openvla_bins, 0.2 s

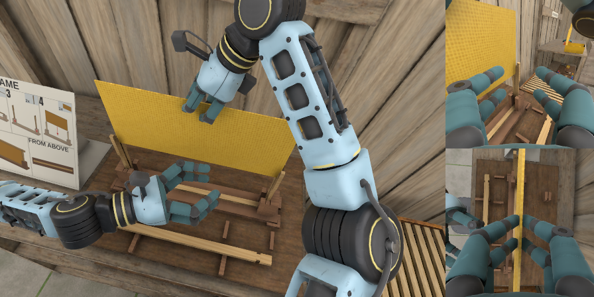R -51 -77 451, -49 43 76, 17 -81 56, 0, tips 19 -6 131, 19 7 130, -19 5 130, -19 -9 130. L -30 73 448, 93 -20 29, 34 75 -57, 40, tips 18 28 131, 19 -28 131, -19 -28 131, -19 28 131. Base. Camera 679, 7 -62 -78

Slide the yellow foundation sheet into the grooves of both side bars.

126 136 139 127 130 126 0 128 128 128 128 128 128 128 128 128 128 128 128 128 128 128 128 128 128 92 128 128 128 128 128 128 128 128 128 128 128 128 128 128 128
